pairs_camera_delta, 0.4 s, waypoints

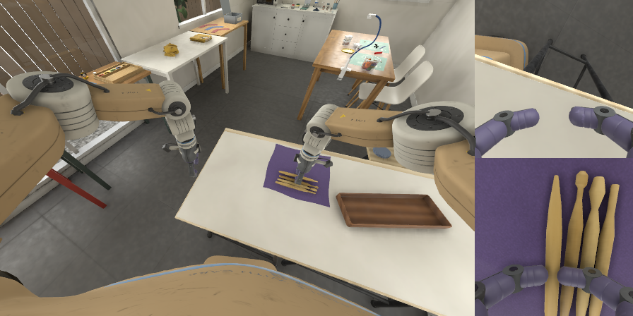R 250 81 686, 0 62 78, -33 74 -59, 7, tips 0 -13 129, 0 11 130. L -164 42 650, 0 62 78, -7 -78 62, 26, tips 0 22 130, 0 -21 131. Base. Camera 598, 0 -62 -78

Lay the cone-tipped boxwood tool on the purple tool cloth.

R: position x=+0 y=+0 z=+0 grip=+4 thumb thumb_x=+0 thumb_y=-3 thumb_z=+0 index index_x=+0 index_y=+4 index_z=+0 | L: position x=+0 y=+0 z=+0 grip=-1 thumb thumb_x=+0 thumb_y=+0 thumb_z=+0 index index_x=+0 index_y=+0 index_z=+0
